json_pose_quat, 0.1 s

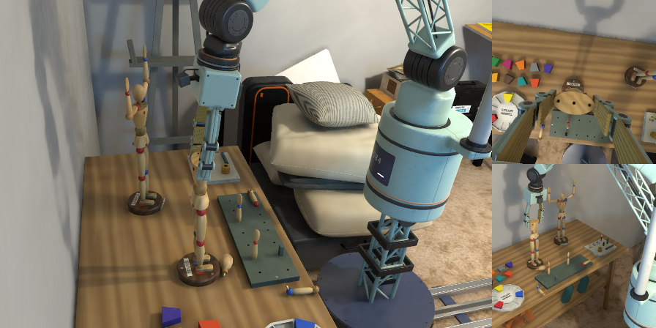R 817 230 355, 14 0 -99, -1 -100 0, 81. Camera 1000 1130 889, -27 -82 -50, -96 28 7
{"arm": {"position": [0.817, 0.230, 0.355], "rotation": [0.001, 0.997, -0.007, 0.071], "gripper": 0.081}}

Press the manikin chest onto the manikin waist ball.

{"arm": {"position": [0.816, 0.230, 0.345], "gripper": 0.071}}
